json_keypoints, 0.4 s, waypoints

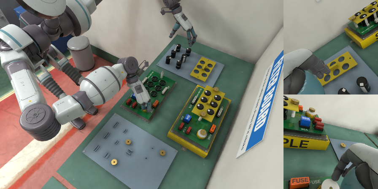R 761 -5 864, 9 9 -99, 82 -58 3, 19, tips 24 31 134, 25 83 136, 9 56 79. L 721 487 973, 0 -1 -100, -100 0 0, 119, tips 21 14 152, 30 -130 154, 6 -130 154. Base. Camera 1031 -477 1721, -31 50 -81, 84 54 2
{"right": {"points": [750.3, -14.9, 983.2, 745.6, 6.7, 863.7, 777.3, -15.8, 864.7], "thumb": [24.5, 30.5, 133.9], "index": [25.4, 83.4, 135.6], "middle": [8.7, 56.1, 79.1]}, "left": {"points": [721.3, 487.9, 1093.0, 651.8, 486.9, 973.0, 790.8, 487.0, 973.0], "thumb": [21.4, 13.5, 151.9], "index": [29.9, -129.6, 153.6], "middle": [5.8, -130.1, 154.5]}, "base": [0.0, 0.0, 0.000]}

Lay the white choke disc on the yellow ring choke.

{"right": {"points": [750.6, -14.8, 972.1, 752.6, 2.7, 852.8, 771.6, -10.7, 853.4], "thumb": [24.5, 37.6, 130.7], "index": [26.9, 73.5, 131.7], "middle": [8.7, 56.1, 79.0]}, "left": {"points": [721.3, 487.1, 1092.5, 651.8, 487.1, 972.5, 790.8, 487.1, 972.4]}, "base": [0.4, 0.2, 0.000]}
